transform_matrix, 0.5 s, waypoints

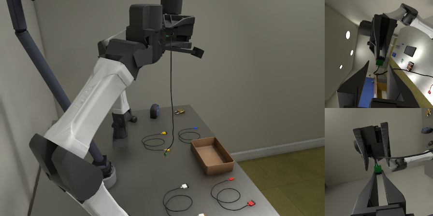R 213 -10 1333, 1 100 -3, -5 -3 -100, 16. L 234 4 1331, -1 -100 -3, -7 3 -100, 50. Camera 127 -738 1484, 12 88 -46, 99 -13 1
right matrix: 0.999 -0.050 0.008 0.213 -0.010 -0.034 0.999 -0.010 -0.050 -0.998 -0.034 1.333; gripper: 0.016
left matrix: -0.998 -0.065 -0.012 0.234 0.010 0.026 -1.000 0.004 0.066 -0.998 -0.026 1.331; gripper: 0.050

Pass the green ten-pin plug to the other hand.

right matrix: 0.999 -0.049 0.007 0.213 -0.009 -0.034 0.999 -0.010 -0.049 -0.998 -0.034 1.333; gripper: 0.006
left matrix: -0.998 -0.064 -0.008 0.235 0.007 0.024 -1.000 0.003 0.065 -0.998 -0.023 1.331; gripper: 0.006
